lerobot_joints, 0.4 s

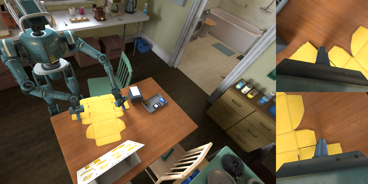R joints 69 -4 -99 57 49 -68 -92, 570 36 15, 43 -10 -90, -24 -97 -1, 0. L joints 78 36 -119 47 77 -32 -129, 665 427 16, 51 22 -83, 35 -94 -3, 0. Torso joints 393. Base. Camera 1241 -14 1147, -47 46 -76, 55 82 16
{"right_j1.pos": 69.4, "right_j2.pos": -3.6, "right_j3.pos": -99.4, "right_j4.pos": 56.5, "right_j5.pos": 48.9, "right_j6.pos": -68.4, "right_j7.pos": -92.5, "right_grip.pos": 0, "left_j1.pos": 77.9, "left_j2.pos": 36.0, "left_j3.pos": -118.8, "left_j4.pos": 46.5, "left_j5.pos": 77.1, "left_j6.pos": -32.1, "left_j7.pos": -129.1, "left_grip.pos": 0, "t1.pos": 393.5, "forward.pos": 0.0, "left.pos": 0.0, "turn_left.pos": 0.0}

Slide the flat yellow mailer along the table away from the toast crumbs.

{"right_j1.pos": 69.1, "right_j2.pos": -3.7, "right_j3.pos": -95.6, "right_j4.pos": 49.8, "right_j5.pos": 58.6, "right_j6.pos": -66.3, "right_j7.pos": -109.1, "right_grip.pos": 0, "left_j1.pos": 79.7, "left_j2.pos": 37.2, "left_j3.pos": -118.3, "left_j4.pos": 47.5, "left_j5.pos": 88.4, "left_j6.pos": -43.1, "left_j7.pos": -137.9, "left_grip.pos": 0, "t1.pos": 393.2, "forward.pos": 0.0, "left.pos": 0.0, "turn_left.pos": 0.0}
